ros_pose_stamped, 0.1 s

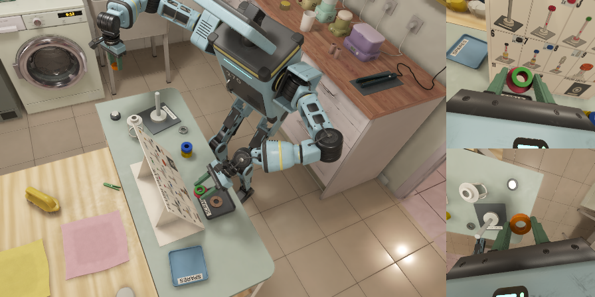R 515 -412 271, 0 0 -100, 14 -99 0, 40. L 617 275 155, 73 -26 -64, -34 -94 -1, 53. Base. Camera 1105 722 1241, -50 -38 -78, -71 70 11
right_pose: {position: {x: 0.5148, y: -0.4116, z: 0.2710}, orientation: {x: 0.998, y: 0.070, z: 0.002, w: 0.000}}
right_gripper: {position: 0.0403}
left_pose: {position: {x: 0.6171, y: 0.2750, z: 0.1549}, orientation: {x: 0.890, y: -0.159, z: 0.421, w: 0.069}}
left_gripper: {position: 0.0527}
base: {forward: 0.0000, left: 0.0000, turn_left: 0.000}

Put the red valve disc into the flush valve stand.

right_pose: {position: {x: 0.5150, y: -0.4116, z: 0.2710}, orientation: {x: 0.998, y: 0.070, z: 0.002, w: 0.000}}
right_gripper: {position: 0.0342}
left_pose: {position: {x: 0.5981, y: 0.2239, z: 0.1613}, orientation: {x: 0.884, y: -0.201, z: 0.413, w: 0.090}}
left_gripper: {position: 0.0466}
base: {forward: -0.0001, left: 0.0002, turn_left: 0.000}
